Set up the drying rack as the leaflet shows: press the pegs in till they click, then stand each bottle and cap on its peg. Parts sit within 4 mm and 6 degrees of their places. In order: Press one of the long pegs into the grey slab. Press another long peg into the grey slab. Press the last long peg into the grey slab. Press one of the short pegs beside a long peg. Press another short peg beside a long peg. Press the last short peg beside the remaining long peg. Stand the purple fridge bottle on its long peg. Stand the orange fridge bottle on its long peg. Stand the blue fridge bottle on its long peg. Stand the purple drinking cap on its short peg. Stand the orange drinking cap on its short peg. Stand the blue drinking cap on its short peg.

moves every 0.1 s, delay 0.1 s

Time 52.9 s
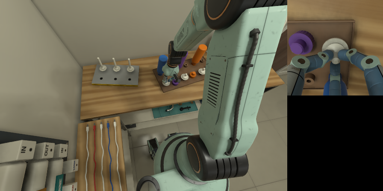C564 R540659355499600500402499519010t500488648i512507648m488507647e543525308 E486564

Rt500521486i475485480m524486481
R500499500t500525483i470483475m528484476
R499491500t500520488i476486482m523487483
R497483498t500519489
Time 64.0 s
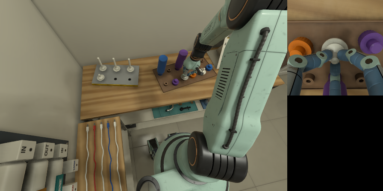C564 R573659367500600500402500518011t500486647i511507647m489507647e559530314 E486564

R499481499t500525485i470483477m528484478
R494474494t500519488i476486482m522487483
R486472487t500519489i477486483
R475480478500501500500i478486483
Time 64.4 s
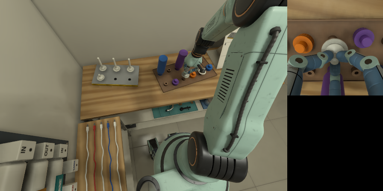C564 R571650365500600500402500518007t500488646i509506646m490506645e558525309 E486564

R465491472500502500500t500520488i476485481m524487482
R457498475499503500500
R452501482499504500500
R448502490499505500500t500522486i474483478m526485479
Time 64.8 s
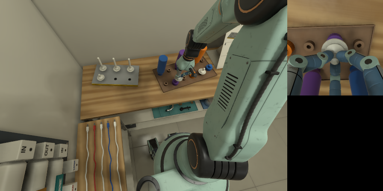C564 R554647354500600500402500522006t500488646i509506646m490506645e551518300 E486564

R447503497500505501500t500524484i471482475m529483476
R447502503500505501500t500526483i470481473m530482474
R447502507500505501500
R447503508500505501500
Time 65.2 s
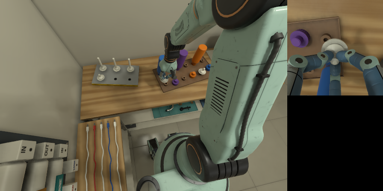C564 R531648354501600500404500529006t500489645i509506646m490506645e541518299 E486564

R447503508500505501500
R447502507500505501500
R447502507500505501500
R447503508500505500500
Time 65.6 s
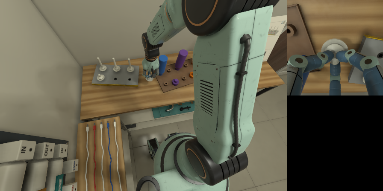C564 R508649357500600500407500537006t500489645i509506646m490506645e531522302 E486564

R447503508500505500500
R447502507500505501500t500521488i476484481m525485481
R447502507500505501500
R447503508500504501500t500523485i473482477m527484477
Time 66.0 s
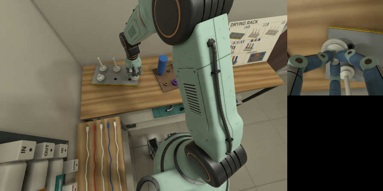C564 R484649361501600500410501544006t500488646i509506646m490506645e520529305 E486564

R448503508500504501500t500521487i475484480m525485481
R448503507500505501500t500524485i473482477m527484478
R450504507501505501500t500526482i470481473m530482474
R462508505501504501500
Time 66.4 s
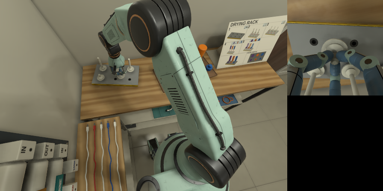C564 R461651364501600500414501550006t500488646i509505646m490506645e508539308 E486564

R476511503
R489508502t500523485i473482477m527483477
Rt500518489i479485484m521487484
hold
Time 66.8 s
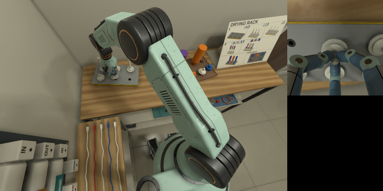C564 R451654366500600500415500553006t500489645i509505646m490506645e501547310 E486564

hold
hold
R500502499
R500504498
R500504499
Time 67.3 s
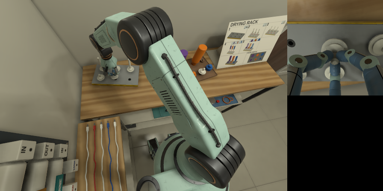C564 R451655365500600500415500553007t500488646i509505646m490506645e501547310 E486564

R500504500
R500504500
R500505500
R500505500
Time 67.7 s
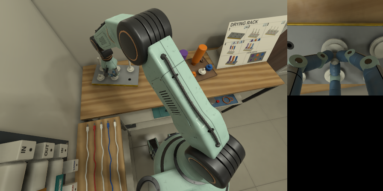C564 R451656365500600500415500553007t500488646i509505646m490506645e501548310 E486564

R500505500
R500506500t500520488i477484483m523486483
R500508500t500523486i474483479m526484479
R500509500t500525484i472481476m528483476
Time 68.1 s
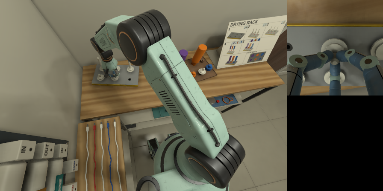C564 R451658365500600500415499553006t500488646i509505646m490506645e500549311 E486564

R501508500t500526483i470481474m529482475
R501510500
R500511500
R500508500
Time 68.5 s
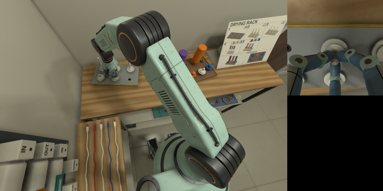C564 R451659365499600501415499553006t500489645i509505645m490506645e500550312 E486564

R500502500i469482473m530483475
R500500500
R500498500
R500497500
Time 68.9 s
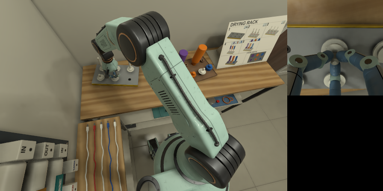C564 R451660365500600500415500553006t500489645i509505645m490506645e500550311 E486564

R500497500t500523486i471483476m527484478
Rt500525483i469482472m530482473
hold
Rm530482474
R500498500t500514493i483490488m517490489
R500499500t500500501i499500500m501500500
R500500500t500498500i502501500m498501500
Rt500496500i503502500m497502500
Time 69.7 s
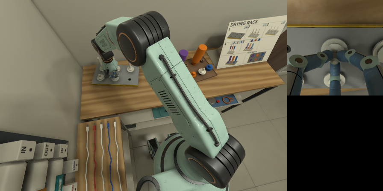C564 R451660365500600500415499553009t500487647i510506646m489506646e500550311 E486564

R501494500i503502499m497502499
R501482500
R508476498i503502500
R521477495t500498500i503502501m498501501
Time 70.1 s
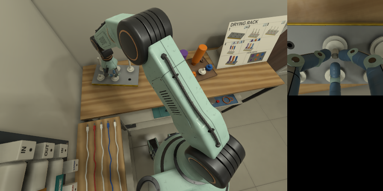C564 R452655365499600501415499553016t500484646i513508645m486508645e501548310 E486564

R536484492i503501501m498501501
R547491490
R552497488
R553499488499498499500t500499500
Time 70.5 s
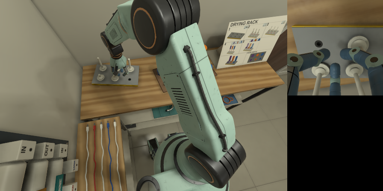C564 R469649361499600501415499553020t500482646i516509646m485509646e510536307 E486564

R553500488499496499500
R553500489500495499500
R554500488500496499500
R555500488500496500500
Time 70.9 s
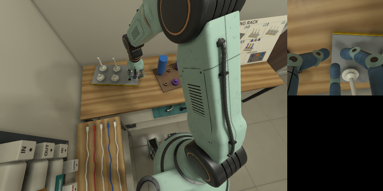C564 R493649356500600501412499547021t500481646i516509646m484509646e522526303 E486564

R554500489499496500500
R554499488499496499500
R553500490500495499500
R554500494500496499500
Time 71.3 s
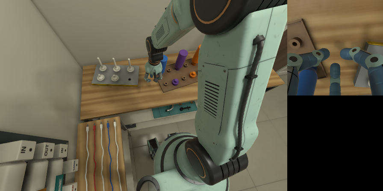C564 R517649350499600500409499542021t500481646i516509646m484509646e533519299 E486564

R555500498500496499500
R555500503500496499500
R554500509500496499500
R553500514500496499500
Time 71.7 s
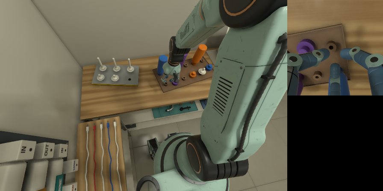C564 R541649350499600500407499536021t500481646i516509646m484509646e543517298 E486564

R552500518500495499500
R550501522500495499500
R550501524500496499500
R550501525500496499500
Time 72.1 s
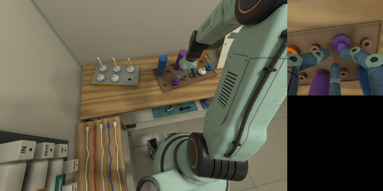C564 R564649358499600500404499529021t500481646i516509646m484509646e553520302 E486564

R550500525500496499500
R549500524500496499500
R550500524501496499500
R550501524501496499500
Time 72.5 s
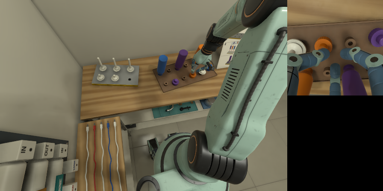C564 R586649368500600500403500523021t500481646i516509646m484509646e563526309 E486564

R545501522500496499500
R537500518
R524500512
R510500505501500500500
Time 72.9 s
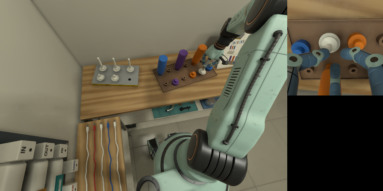C564 R604649377500600499402500519021t500481646i516509646m484509646e573534314 E486564

hold
hold
hold
R500508501
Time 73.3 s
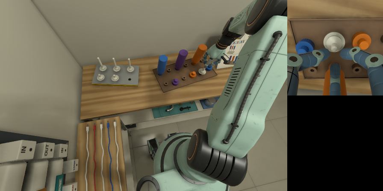C564 R606649378500600500402500519021t500481646i516509646m484509646e574535315 E486564

R500515502
R500518501
R500518500
R500515500
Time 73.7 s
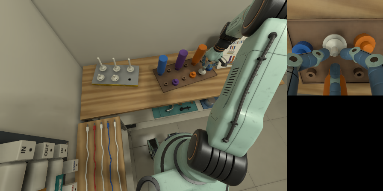C564 R606655378500600500402500519021t500481646i516509646m484509646e575538317 E486564

R500511500
R500505500
hold
hold
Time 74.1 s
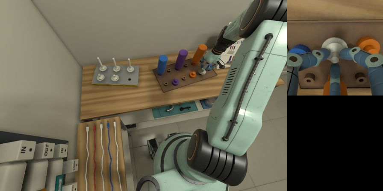C564 R606659378500600500402500519021t500481646i516509646m484509646e576541319 E486564

R500501500t500504500i496498500m503498500
hold
Ri496498500
Rt500504500i496498500m503498500
Rt500504500i496498500m503498500
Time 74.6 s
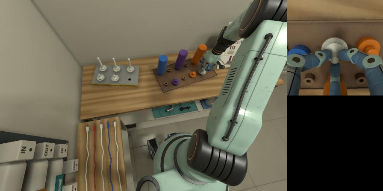C564 R606659378500600500402500519014t500485646i512507647m487507646e576541319 E486564

Ri496497500m503498501
Rt500499500i500500499m501499500
R500499500t500510495i487492492m512493493
R500491500t500520488i475485481m524486482
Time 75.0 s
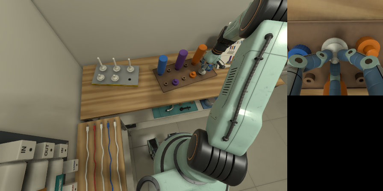C564 R606659378500600500402500519011t500486647i511507647m489506647e576541319 E486564

R499480499t500524485i471483476m528485477
R492471495t500519489i477486483m522487483
R484468491
R472473484
